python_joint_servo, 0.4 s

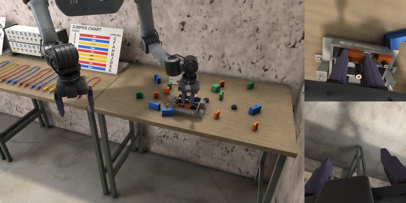R joints 31 -11 -12 81 -7 -114 22, 565 -81 259, 0 0 -100, 0 -100 0, 94. L joints -6 5 12 98 62 -97 75, 339 413 72, 0 0 -100, -54 -84 0, 28. Torso joints 711. Base. Camera 1351 55 775, -83 14 -55, 19 98 -3
right.servo_j([0.534, -0.184, -0.212, 1.419, -0.119, -1.981, 0.385])
right.gripper.move(0.094)
left.servo_j([-0.100, 0.087, 0.207, 1.711, 1.075, -1.692, 1.307])
left.gripper.move(0.028)
torso.move(0.711)
base.move(0.000, 0.000, 0.000)

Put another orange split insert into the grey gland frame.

left.servo_j([-0.079, 0.050, 0.239, 1.676, 1.065, -1.649, 1.279])
left.gripper.move(0.001)
